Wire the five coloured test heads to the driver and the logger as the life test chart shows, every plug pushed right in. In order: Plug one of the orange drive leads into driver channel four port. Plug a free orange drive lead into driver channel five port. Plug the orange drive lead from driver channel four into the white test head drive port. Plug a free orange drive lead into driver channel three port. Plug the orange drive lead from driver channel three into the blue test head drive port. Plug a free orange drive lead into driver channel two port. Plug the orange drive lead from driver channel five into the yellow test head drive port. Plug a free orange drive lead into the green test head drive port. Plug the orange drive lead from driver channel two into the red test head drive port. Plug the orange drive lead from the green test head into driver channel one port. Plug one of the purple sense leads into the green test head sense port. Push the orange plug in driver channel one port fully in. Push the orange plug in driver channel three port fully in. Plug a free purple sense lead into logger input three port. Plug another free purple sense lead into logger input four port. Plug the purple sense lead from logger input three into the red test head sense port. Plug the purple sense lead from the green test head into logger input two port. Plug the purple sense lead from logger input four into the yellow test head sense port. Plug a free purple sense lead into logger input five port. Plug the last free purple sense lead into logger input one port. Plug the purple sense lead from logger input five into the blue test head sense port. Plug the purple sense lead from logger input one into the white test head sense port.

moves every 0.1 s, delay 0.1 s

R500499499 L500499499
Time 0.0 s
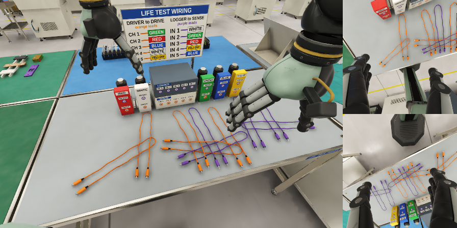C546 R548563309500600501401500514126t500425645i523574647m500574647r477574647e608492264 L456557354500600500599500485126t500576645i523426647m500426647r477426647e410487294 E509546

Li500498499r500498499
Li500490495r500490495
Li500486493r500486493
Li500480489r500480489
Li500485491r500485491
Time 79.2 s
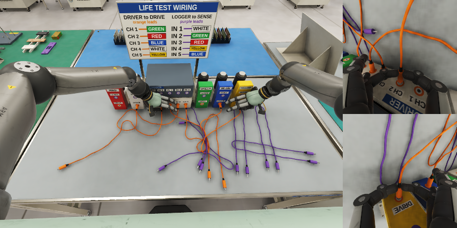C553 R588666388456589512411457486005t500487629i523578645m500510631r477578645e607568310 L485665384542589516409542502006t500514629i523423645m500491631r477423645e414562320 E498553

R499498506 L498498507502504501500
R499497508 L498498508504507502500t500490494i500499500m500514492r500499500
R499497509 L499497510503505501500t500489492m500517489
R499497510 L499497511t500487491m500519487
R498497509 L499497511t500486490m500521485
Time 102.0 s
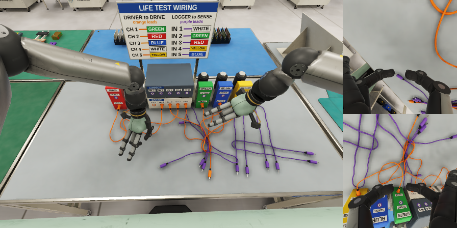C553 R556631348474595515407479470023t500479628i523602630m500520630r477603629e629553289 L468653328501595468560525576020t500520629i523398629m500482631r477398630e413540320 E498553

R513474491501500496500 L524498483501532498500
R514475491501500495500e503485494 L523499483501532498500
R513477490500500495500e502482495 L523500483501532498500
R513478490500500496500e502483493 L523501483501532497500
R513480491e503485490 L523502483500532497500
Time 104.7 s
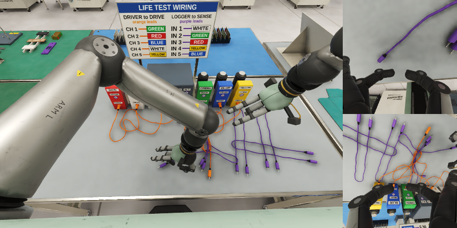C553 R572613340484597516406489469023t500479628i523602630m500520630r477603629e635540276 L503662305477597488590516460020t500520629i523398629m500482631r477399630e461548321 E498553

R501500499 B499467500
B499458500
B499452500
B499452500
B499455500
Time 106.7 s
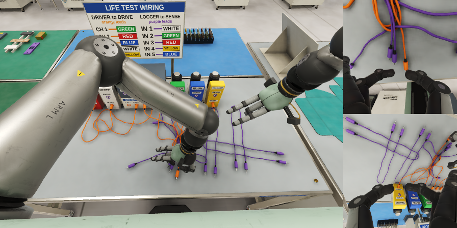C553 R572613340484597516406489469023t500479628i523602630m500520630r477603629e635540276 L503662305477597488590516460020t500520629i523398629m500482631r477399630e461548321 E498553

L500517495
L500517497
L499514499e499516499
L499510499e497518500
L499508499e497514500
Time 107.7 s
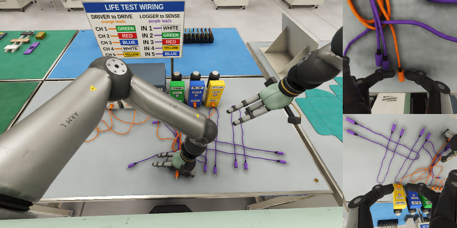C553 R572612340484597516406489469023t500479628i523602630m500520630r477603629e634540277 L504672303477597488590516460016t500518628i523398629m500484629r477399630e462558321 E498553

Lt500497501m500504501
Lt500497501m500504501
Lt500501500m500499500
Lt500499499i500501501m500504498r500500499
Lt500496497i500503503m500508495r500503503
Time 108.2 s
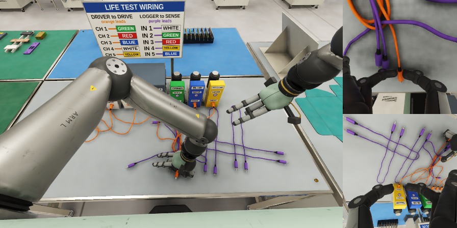C553 R572612340484597516406489469023t500479628i523602630m500520630r477603629e634540277 L504672303477597488590516460009t500514629i523398629m500488631r477399630e462558321 E498553

Lt500497498i500505504m500506497r500505504
Lt500496498i500506505m500506498r500504504
L499497499t500495498i500506505m500507498r500504503
L499493499i500506504m500508497r500504503
L499488499t500494497i500507505m500509496r500504503
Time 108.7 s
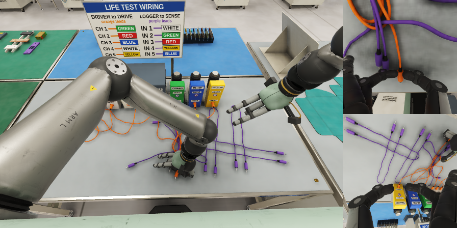C553 R572612340484597516406489469023t500479628i523602630m500520630r477603629e635540276 L503672303477597488590516460007t500514628i523404634m500489630r477404635e462558321 E498553

L499484499t500496498i500507504m500506497r500502502
L499482499i500507504m500505498
L499482499i500506504
L500486499r500501500
L500490499i500504503r500502501
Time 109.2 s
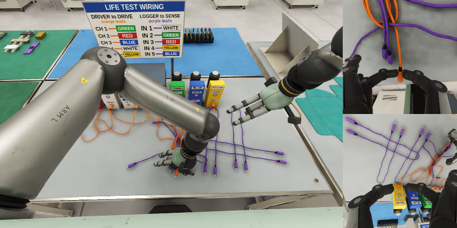C553 R572612340484597516406489469023t500479628i523602630m500520630r477603629e635540276 L503664303477597488590516460007t500514629i523413640m500489630r477410639e460553321 E498553

L499494499i500505503r500503502
Lr500505503
hold
Lr500502501
Lr500501500
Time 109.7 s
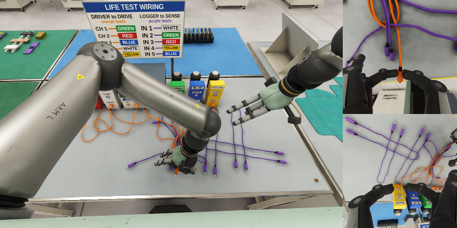C553 R572612340484597516406489469023t500479628i523602630m500520630r477603629e635540276 L503661303477597488590516460007t500514629i523419644m500489630r477415642e459551321 E498553

hold
Lr500502501
L499498499m500506497r500503501
L499492499t500494497m500510495
L497485500t500493496i500501500m500512493r500503501
L491475506t500492496i500502501r500502501
L484468512500499500500i500502501m500512493r500502501e483466502
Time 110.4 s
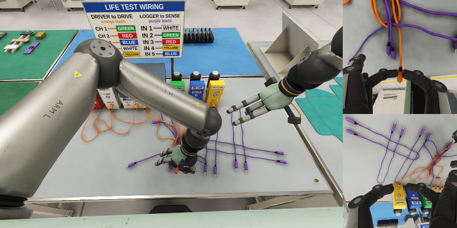C553 R572612340484597516406489469023t500479628i523602630m500520630r477603629e635540276 L503658303477597488590516460007t500514629i523419644m500490630r477419644e458549322 E498553

L473471521500494500500r500502501e473465502
L464479528500488500500i500502500e464477502
L466489526500479501500
L473495521500472502500
L478499517500468503500
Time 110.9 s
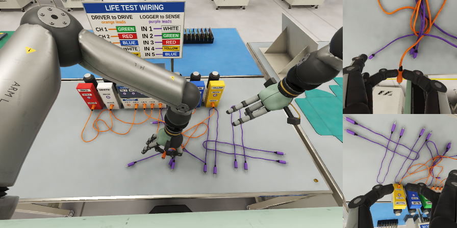C553 R572613340484597516406489469023t500479628i523602630m500520630r477603629e635540276 L489646315479597484596517477006t500513629i523423645m500490630r477421645e442536323 E498553

L480500515501468503500
L481501513501469503500
L481502513500468503500
L481503514500468503500
L480504514499468502500
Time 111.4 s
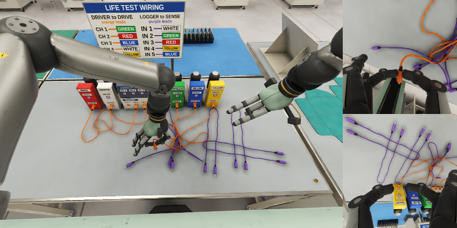C553 R572613339484597516406489469023t500479628i523602630m500520630r477603629e635540276 L478647324487596474591522536006t500513629i523423645m500490630r477421645e426541323 E498553

L480503514499468502500
L481504514499468502500
L481504514499468502500
L481504514499468502500t500491495m500514492
L481504514498468501500t500490494m500516490
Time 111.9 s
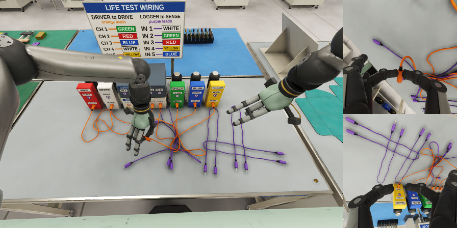C553 R572613339484597516406489469023t500479628i523602630m500520630r477603629e635540276 L469649332502595468552527581006t500513629i523423645m500490630r477421645e411548320 E498553

L481504514498469500500t500488493m500518488e475509491
L482504514498469500500t500487491m500520485e477507490
L482504514498468501500t500485490m500523484e477512489
L482505514498468500500t500484489m500525482e476513487
L481505514498468500500
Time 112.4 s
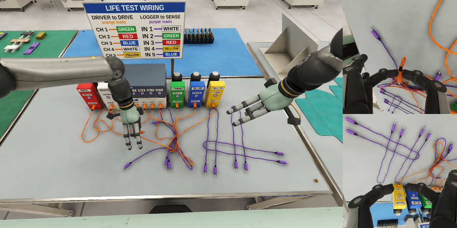C553 R572613339484597516406489469023t500479628i523602630m500520630r477603629e635540276 L460652340520593470495531595006t500513629i523423645m500490630r477421645e397553314 E498553

L482504514498469500500m500524481
L483505514498469499500
L483506515498468498500
L483506515498468498500
L484506515499469499500
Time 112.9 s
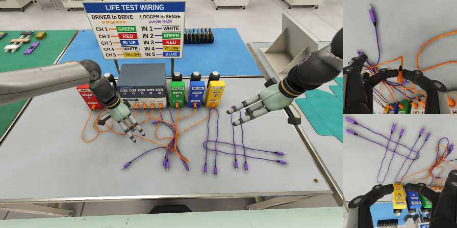C553 R572613339484597516406489469023t500479628i523602630m500520630r477603629e635540276 L450655349536592483442536573006t500513629i523423645m500490631r477421645e384560305 E498553

L485506515499469498500
L486507517499468498500
L487509519499468498500
L489512524500471498500
L490515530500474498500
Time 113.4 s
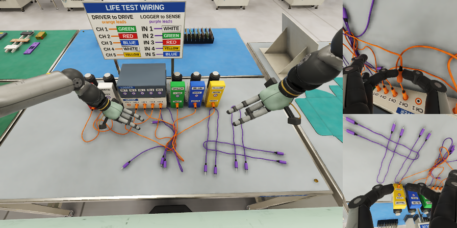C553 R572612340484597516406489469023t500479628i523602630m500520630r477603629e635540276 L443659360543590505412540526006t500513629i523423645m500490631r477421645e376567296 E498553

L493513533500484499500
L495508531501494500500
L498503522t500485489i500500501m500523482r500501501
L499500513t500488492i500502501m500518487r500503501
L499499505t500492495i500503502m500513492r500504502
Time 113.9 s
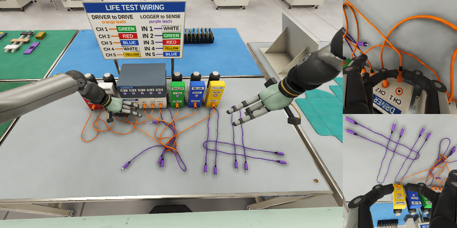C553 R572613339484597516406489469023t500479628i523602630m500520630r477603629e635540276 L439665376542589515409542503006t500513629i523422645m500490631r477422645e382572300 E498553

Li500502501m500512492r500502501
hold
Li500499499r500499499
hold
hold
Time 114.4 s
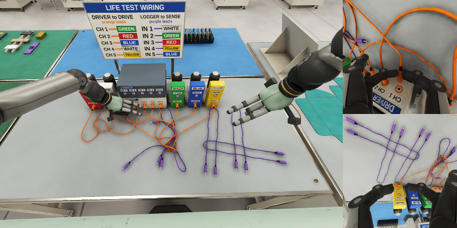C553 R572612339484597516406489469023t500479628i523602630m500520630r477603629e635540276 L439665378542589516409542503006t500513629i523424646m500490631r477424646e383572301 E498553

hold
hold
L500499499
hold
hold
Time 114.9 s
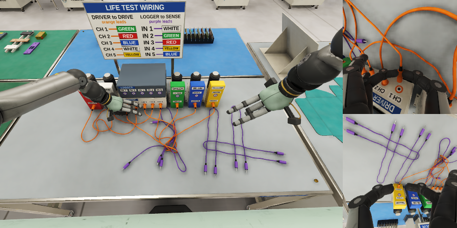C553 R572613339484597516406489469023t500479628i523602630m500520630r477603629e635540276 L439665378542589516409542503006t500513629i523424645m500490631r477424645e383572301 E498553

L501499502499499500500
L502499506498497500500
L502499508498497500500
L501499509499497500500
L500499508
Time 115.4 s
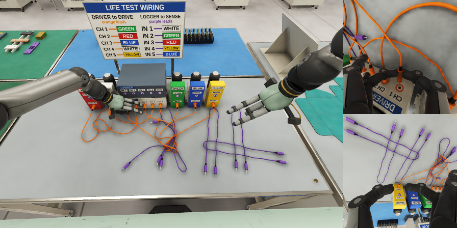C553 R572613339484597516406489469023t500479628i523602630m500520630r477603629e635540276 L440665380542590515409542499006t500513629i523424645m500490631r477424645e386572304 E498553

L499499506
L499499505500500500500
L499499503
L498497502
L498496501i500499500r500499500
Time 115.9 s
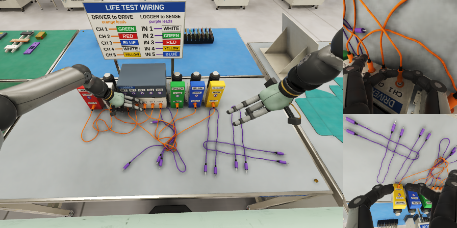C553 R572613339484597516406489469023t500479628i523602630m500520630r477603629e635540276 L439665384542590515409542497006t500513629i523424645m500490631r477424645e389572306 E498553

L499496502502503500500t500490494m500515490
L499497504503505501500t500489493m500517489
L499497506504507501500t500487491m500519486
L500496507504508501500t500486490m500521484
L500496508504506501500t500484489m500523482
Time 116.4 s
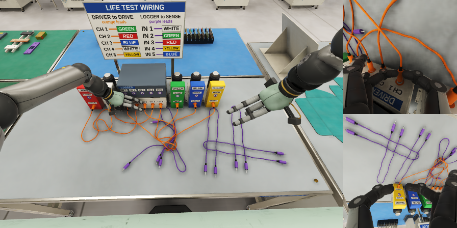C553 R572612340484597517406490469023t500479628i523602630m500520630r477603629e635540276 L439665385542590514409541505006t500514629i523422645m500490631r477422645e390571307 E498553

L501495510t500483488m500524481
L501495510502501500500
L502495510
hold
hold
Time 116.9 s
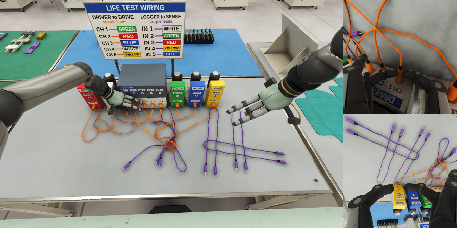C553 R572612340484597517406490469023t500479628i523602630m500520630r477603629e635540277 L439665387541590514409540511006t500513630i523422645m500490630r477423645e392571309 E498553

L502495505
L502496502
L502496500
L502496499
hold
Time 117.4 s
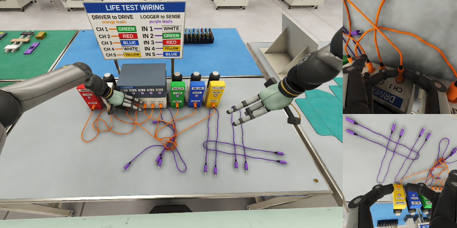C553 R572613340484597516406489469023t500479628i523602630m500520630r477603629e635540276 L438665386541590515409540510006t500513630i523422645m500490630r477423645e391571308 E498553

L503497499
hold
hold
L503496499
L504496499
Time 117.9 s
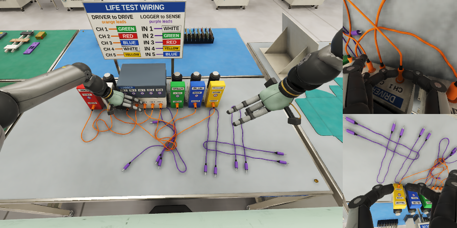C553 R572612339484597516406490469023t500479628i523602630m500520630r477603629e636540276 L439665386541590515409540510006t500513630i523422645m500490630r477423645e391571307 E498553

hold
L505496499
hold
hold
hold
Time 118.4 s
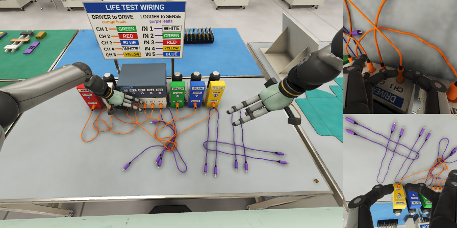C553 R572612339484597516406490469023t500479628i523602630m500520630r477603629e636540276 L439665386541590515409540510006t500514630i523422645m500490630r477423645e391571307 E498553

L505496499
L506496499
hold
L507496499
hold
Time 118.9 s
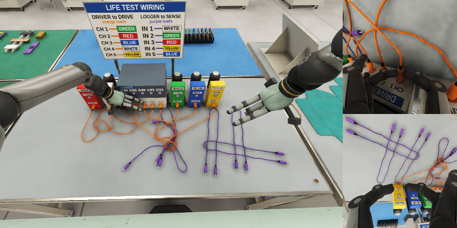C553 R572612339484597516406490469023t500479628i523602630m500520630r477603629e636540276 L439664386541590515409540510006t500514630i523422645m500490630r477423645e391571307 E498553

hold
hold
L507496499
L508496500
L508496502m500523482
